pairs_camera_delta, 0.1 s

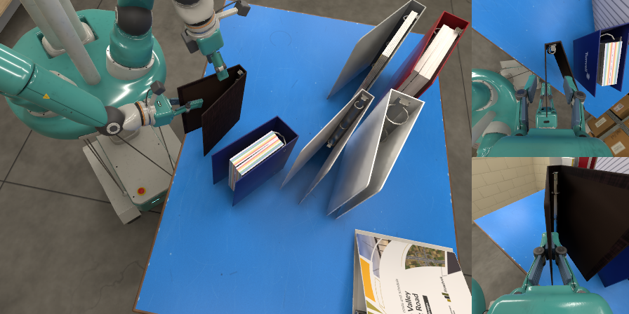R -109 -153 842, 84 -29 46, 47 82 -34, 2. L -45 -222 740, 17 34 92, 44 81 -38, 49. Camera 1794, 5 -41 -91

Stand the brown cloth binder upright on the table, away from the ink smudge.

R: position x=-34 y=+35 z=-17 rotation rx=+0.3 ry=-1.2 rz=-4.4 grip=-2 | L: position x=+0 y=+33 z=-37 rotation rx=-7.0 ry=-3.8 rz=+1.4 grip=+1
